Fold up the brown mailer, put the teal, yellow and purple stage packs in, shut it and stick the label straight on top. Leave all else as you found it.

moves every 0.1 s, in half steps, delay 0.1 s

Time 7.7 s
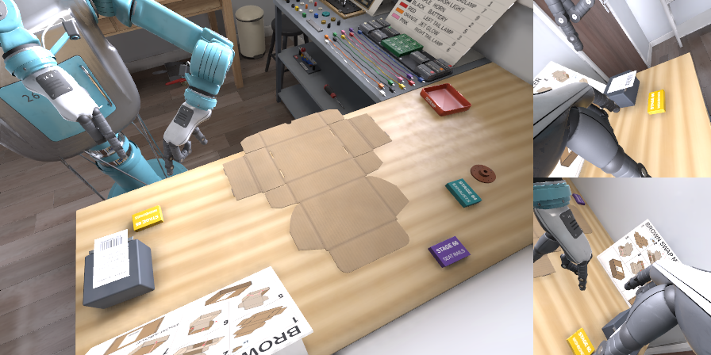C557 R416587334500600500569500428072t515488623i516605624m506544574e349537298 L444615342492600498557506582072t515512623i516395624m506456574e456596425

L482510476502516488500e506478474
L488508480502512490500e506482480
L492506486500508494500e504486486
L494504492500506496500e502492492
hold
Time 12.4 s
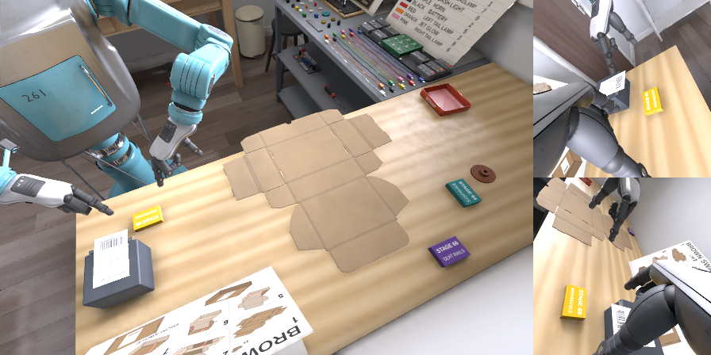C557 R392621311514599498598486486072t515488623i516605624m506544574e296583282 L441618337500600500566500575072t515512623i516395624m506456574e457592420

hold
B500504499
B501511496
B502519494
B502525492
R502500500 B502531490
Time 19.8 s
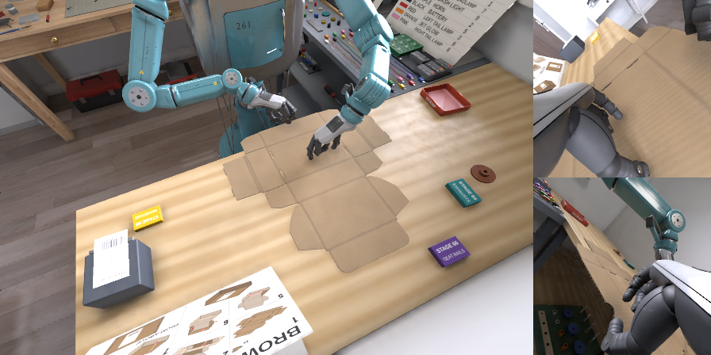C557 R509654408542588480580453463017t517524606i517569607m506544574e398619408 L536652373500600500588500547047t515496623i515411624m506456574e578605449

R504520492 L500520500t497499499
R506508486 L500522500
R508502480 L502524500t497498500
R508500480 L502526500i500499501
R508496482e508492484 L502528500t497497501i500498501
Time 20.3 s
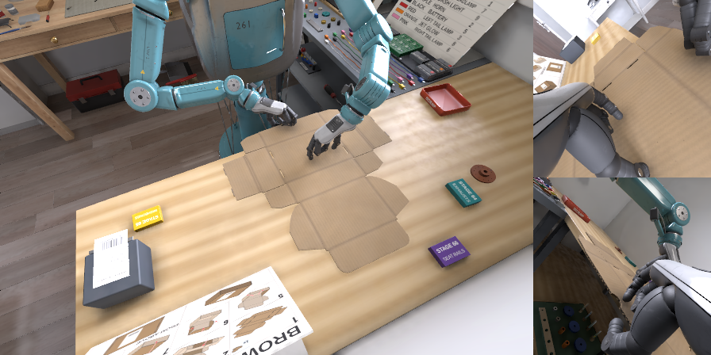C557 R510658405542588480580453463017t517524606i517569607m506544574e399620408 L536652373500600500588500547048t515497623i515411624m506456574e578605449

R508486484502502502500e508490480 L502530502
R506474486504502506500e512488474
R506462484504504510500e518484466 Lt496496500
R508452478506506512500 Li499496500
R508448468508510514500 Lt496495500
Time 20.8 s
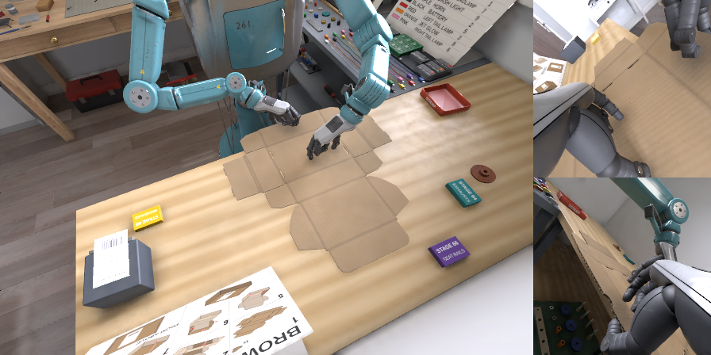C557 R511653402539590481581457461018t518523607i517569607m506544574e401617403 L536652373500600499588501547048t515498623i515413625m506456574e578605449

R504448454510520518500 Lt497495500i500496499
R500454440512528520500t498502498
R498464430514532520500t498503498 Li501497500
R498478426512534516500e540480470
R502492424508532512500t497503498
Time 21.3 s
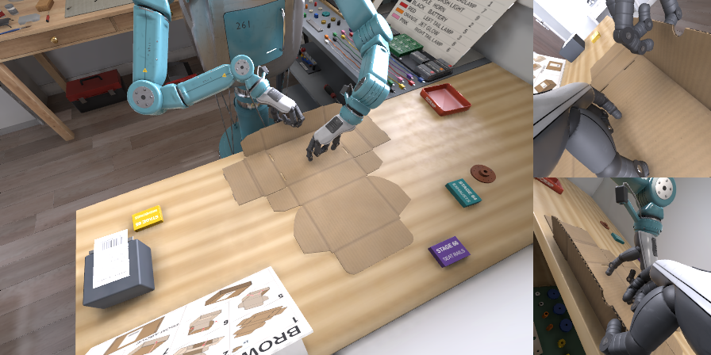C557 R511642389519597485576476439019t518523607i517569607m506544574e413612392 L536652372501600500588499547047t514495623i514409624m506456574e578605449

R502504426506530508500 Li502500500
R502514436504528504500t497503498 Lt497498500
R502520448502524502500 Li502501500
R500520462500518502500 Lt497498501
R500516476500510502500t498502500 Li502502501
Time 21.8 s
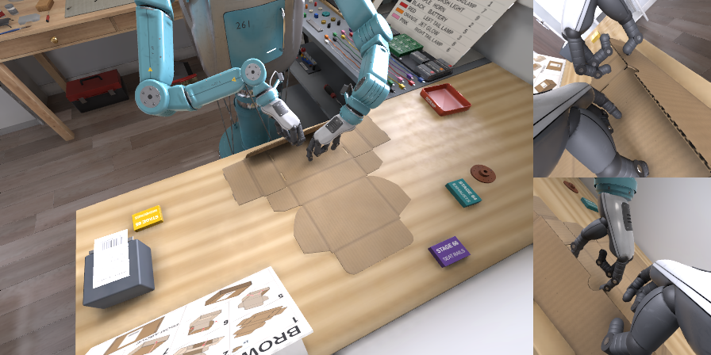C557 R511643374511598486560482422017t517525605i517569607m506544574e418611391 L536652372501600500588499548047t514495623i514408623m506456574e578605449

R500510486 Lt497499501
R488498500500496500500 Li502502501
R470486516498484498500t498501500
R448484528498474496500 Lt497498500i502502501
R428490534498468496500t499500501e394466502 Li503502501
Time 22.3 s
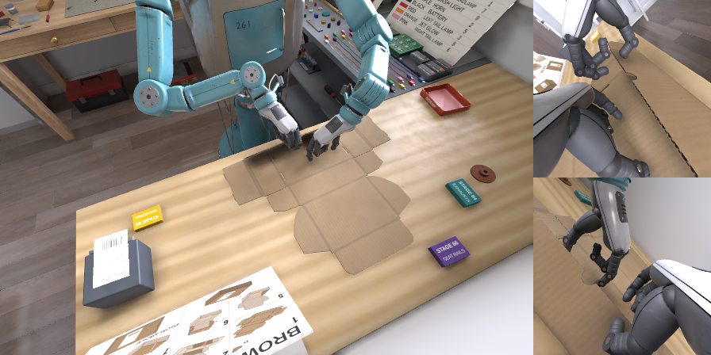C557 R508643374511598486561482423016t516526605i517569607m506544574e415611391 L536652372501600500588500548048t515496624i515410624m506456574e578605449

R416500534500472502500t500500501
R412512532508486510500 Li503503500
R418530522512496512500t501500501
R426550508510500508500t502499500
R444548498506500506500
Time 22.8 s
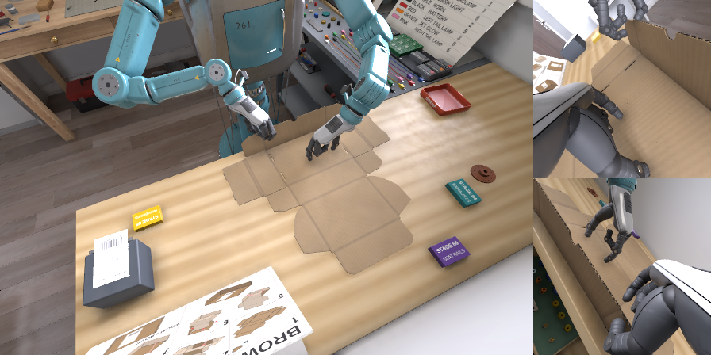C557 R487644382510599490574486434016t515526606i517569607m506544574e391603394 L536652372500600499588500548048t514496624i516410624m506456574e578605449

R474526496 L506530506i501503501
R494508498
hold
Lt497497500
Li500503500
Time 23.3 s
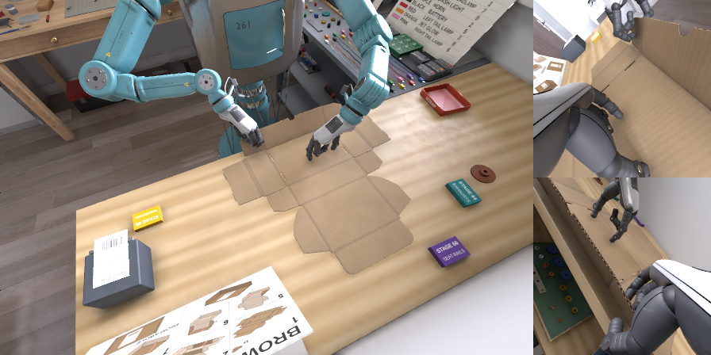C557 R479650382508599493574489434017t517525606i517569607m506544574e384600397 L536652372500600499588500548048t515496624i516410624m506456574e578605449

hold
R504502498
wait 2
R502502498
hold
R502502494500498500500 Lt498496501
R504506470500490500500
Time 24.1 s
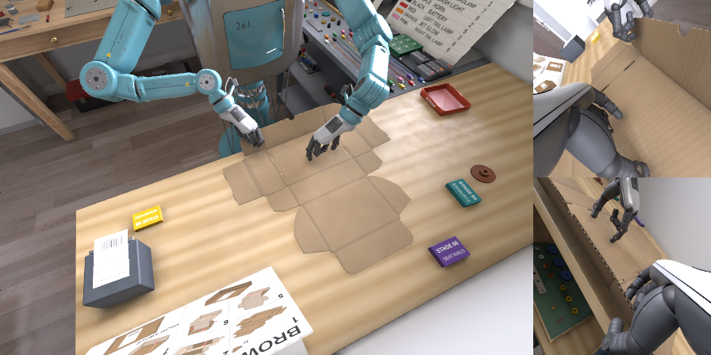C557 R480650382508599493574489434017t517525606i517569607m506544574e384601397 L536652372500600500588500547048t514496623i515410624m506456574e578605449

R508508446502478500500 Li500504501
R518494442502468500500 Lt498496500
R530478450500462500500
R544472460500460500500e530464456
R554474470500460500500e542468456
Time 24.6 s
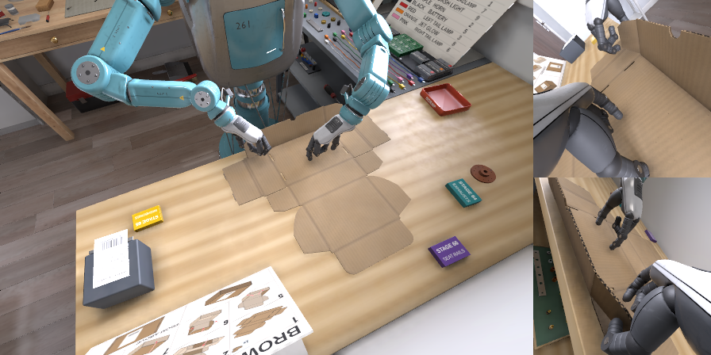C557 R484648370509599495589490455017t517524606i517569607m506544574e386594392 L536652372500600499588500547048t514496624i515410624m506456574e578605449

R560478484500458500500t499500500 Li500504500
R564484498502454500500
R566492512504454500500
R564496524508454498500 Lt498495500
R556504536512456500500
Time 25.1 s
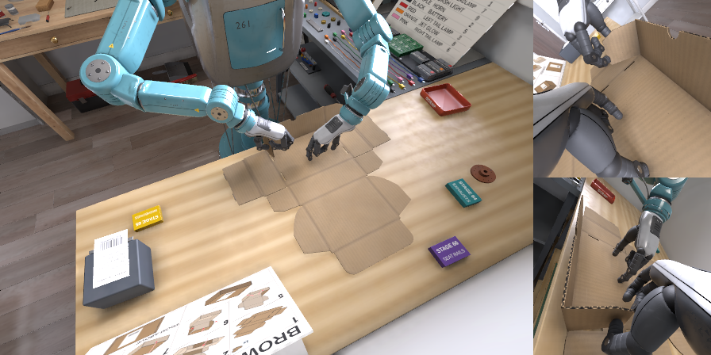C557 R501643370510599501599490493018t517524607i517569607m506544574e400588381 L536652372500600500588500547048t514496623i515410624m506456574e578605449

R548512542512458502500
R538518546514460502500 Lt498494500
R528524548514462502500
R518528546512470502500 Li501505500
R510528540510480502500t501501499 Lt499494500
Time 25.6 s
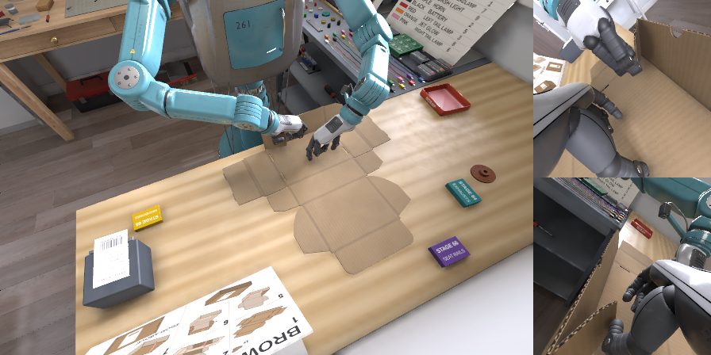C557 R511647383506599516595490529018t516524607i517569607m506544574e416591378 L536652372500600500588500547048t514496623i515410624m506456574e578605449

R504526532506490502500 Lt499493501
R500522524504496502500 Li500506501
R500514516
R500506502500500500500t501500501 Li500506501
R500488480496504498500 Lt499492500
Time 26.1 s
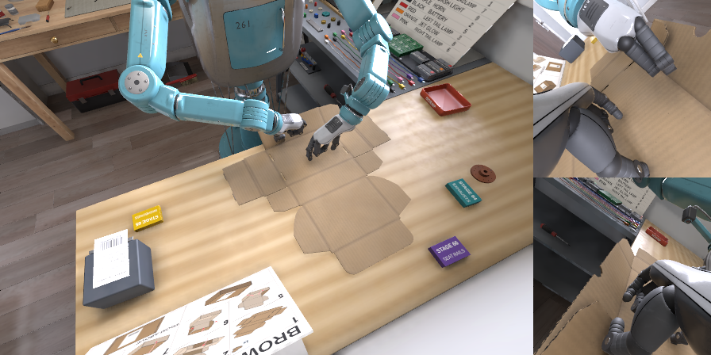C557 R511651390504598520593489535017t517525605i517569607m506544574e419595380 L536652372500600500588500547048t514496624i515410624m506456574e578605449

R498468460494510498500t501499501
R488452450490524498500t500499501e464462486 Lt499492500
R478444452488534498500e446454488 Lt499491500
R482430456492526496500e458456490 Li501507500
R494422454496512496500
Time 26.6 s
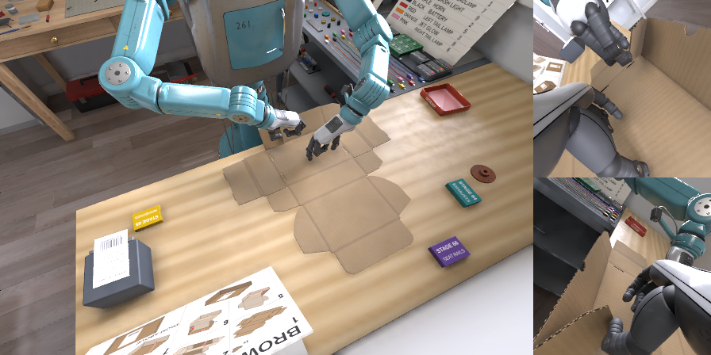C557 R508638378509599510598489517017t517524607i517569607m506544574e410586377 L536652372500600500588500547047t514496623i515410624m506456574e578605449

R496448432496508496500 Lt499490500
R492480406494510494500
R488498392494512494500
R488504392494510494500 Lt499490501
R486516396494510494500
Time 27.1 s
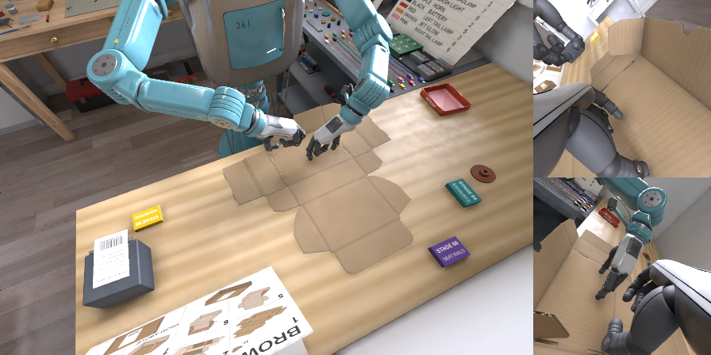C557 R506631358514599505598485510017t517524607i517569607m506544574e409583376 L536652372500600500588500547047t514495623i515411624m506456574e578605449

R482532400494508496500 Lt499489500i500507501
R478552410496504498500 Li500506501
R478568420
R480584438e548528504
R486588454e552526508
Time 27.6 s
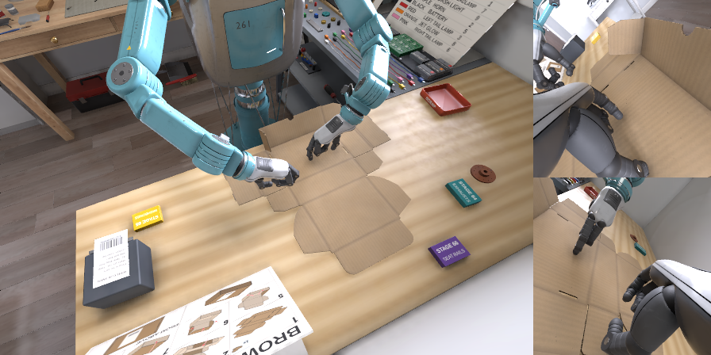C557 R501642334518598502598482506017t517524607i517569607m506544574e417588377 L536652372500600499588500547046t514495623i515411624m506456574e578605449

R492560476
R498522490
hold
hold
hold
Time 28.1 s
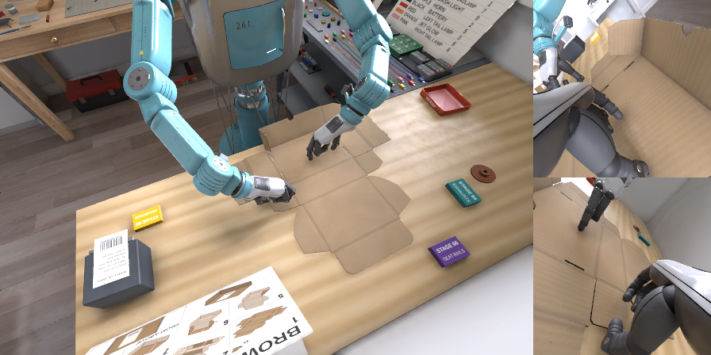C557 R499652330517598501598483507017t517524607i517569607m506544574e425592378 L536652372500600499588500547046t514495623i515411624m506456574e578605449

Lt499489500
R500504498
Li500506500
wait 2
R500516498500502500500 Lt500488500
R496526498
R498524500
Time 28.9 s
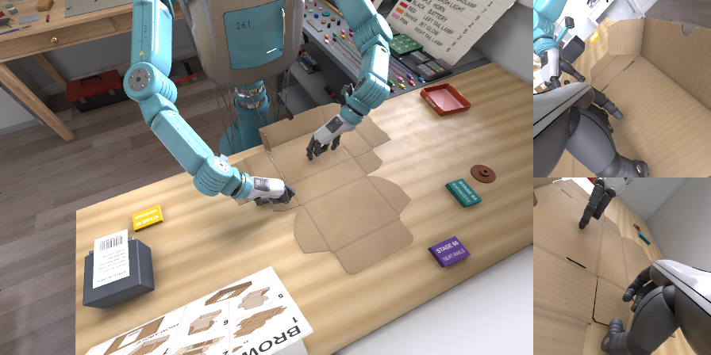C557 R498654330517599501598483506017t517524607i517569607m506544574e424593378 L536652372500600500588500547046t514495623i515411624m506456574e578605449

R502516498
R506510500
R510508502
R512508504
R514506504
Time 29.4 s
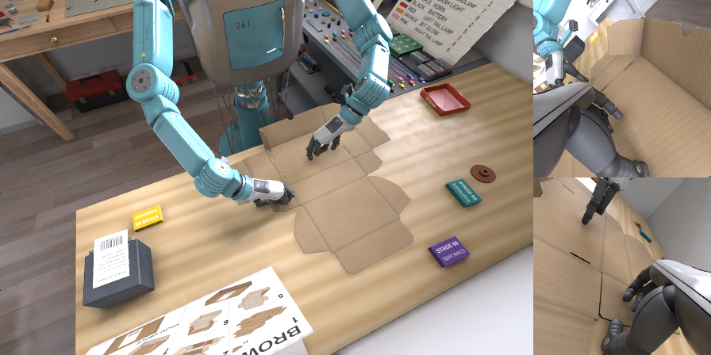C557 R498656330517599500598483505018t517523607i517569607m506544574e425594379 L536652372500600499588500547046t514495623i515411624m506456574e578605449

R514502504
R514496504t500502499
R514484504
R516472504
R520464508t502504498
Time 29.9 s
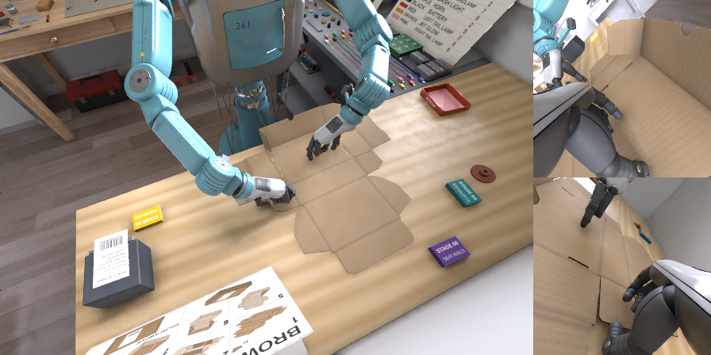C557 R499652330517599500598483505020t515522608i517569607m506544574e424593378 L536652372500600500588500547046t514495623i515411624m506456574e578605449

R526460510
R532462514t503505497 Li501505501
R534468514
R520482508t503505498
R502496500t502504499
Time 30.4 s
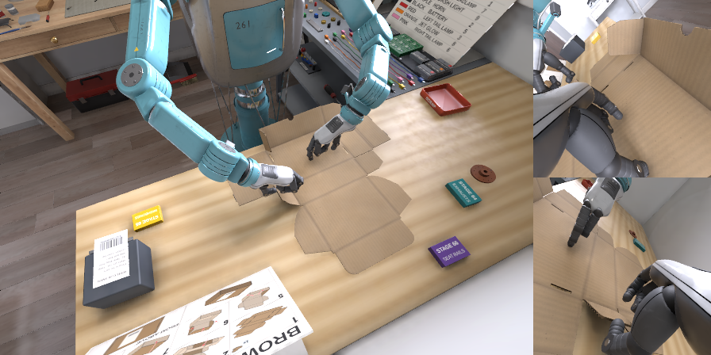C557 R504643333517599500598483506017t517524604i517570607m506544574e423589377 L536652372500600499588500547046t514495623i515411624m506456574e578605449

R482518490t502503500e492500500
R470536484t500500501
R472550484t499497502
R484556488
R498540496
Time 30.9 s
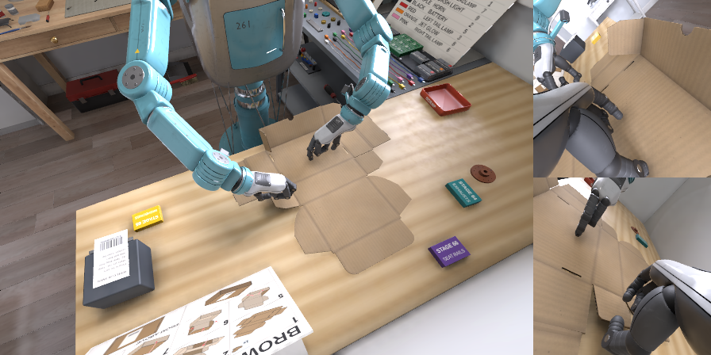C557 R499650331517598501598483506016t518526605i517569607m506544574e422591377 L536652372500600499588500547046t515495623i515411624m506456574e578605449

R510520502
R522506502
R530496502
R534476504
R538460508
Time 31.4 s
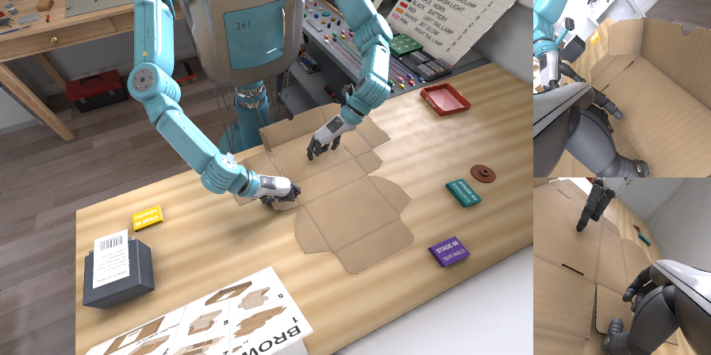C557 R503652331517599501598483506017t517524606i517569607m506544574e426593378 L536652372500600499588500547046t515495623i515411624m506456574e578605449

R544460512
R552466516
R558478520e528484496
R558490520e534488498
R556506522
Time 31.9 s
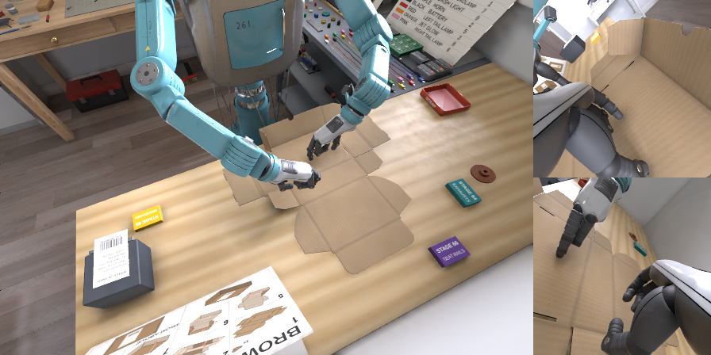C557 R518643337517599501598483506017t517524606i517569607m506544574e433588377 L536652372500600499588500547046t515495623i515411624m506456574e578605449

R554518522
R548530520
R538538516 Li500506500
R528540510
R520538506
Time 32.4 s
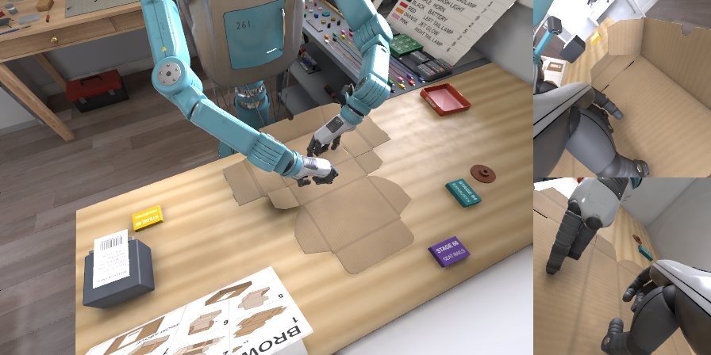C557 R529649342517599501598483506017t517524606i517569607m506544574e442591379 L536652372500600499588500547046t515495623i515411624m506456574e578605449

R512530502 Li501506500
R506520500
R504512498
hold
R496488496
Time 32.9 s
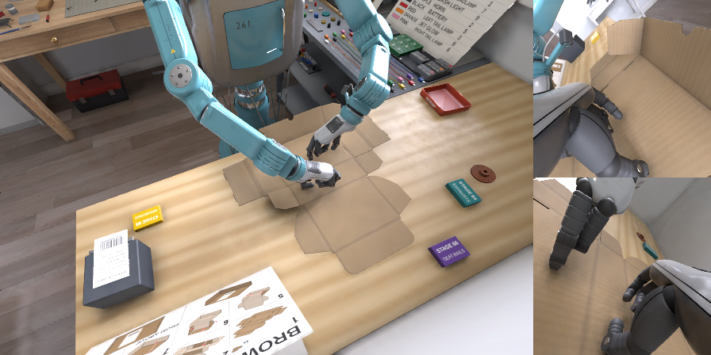C557 R531655343517598501598483506017t517524606i517569607m506544574e447593382 L536652372501600500588500547046t515495623i515411624m506456574e578605449

R488470492
R480458488
R474454486
R466456482e458476480
R464460480e460476482
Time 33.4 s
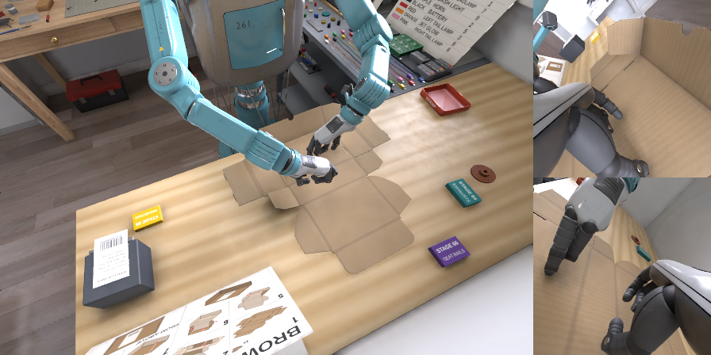C557 R526645340517599500598483506017t517524606i517569607m506544574e440590379 L536652372501600500588500547046t515495623i515411624m506456574e578605449

R466458480e464476486
R464456484
R438466494 Li500506501
R408482506
R392490510
